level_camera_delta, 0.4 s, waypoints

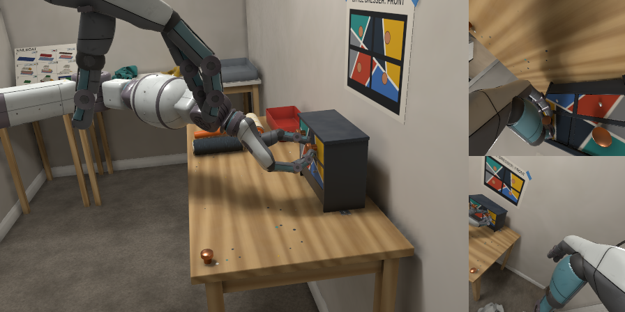R -110 122 458, 0 100 0, 99 0 10, 119, tips 21 -14 152, 30 130 154, 6 130 155. L 149 381 954, 99 0 12, -7 -77 64, 17, tips 23 -40 153, 34 -76 154, 9 -77 154. Base. Camera 536, -3 38 93, 100 7 0

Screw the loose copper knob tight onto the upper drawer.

R500500500t500500500 L500501498473501497503t500501500i500498500m500499500 B500500500
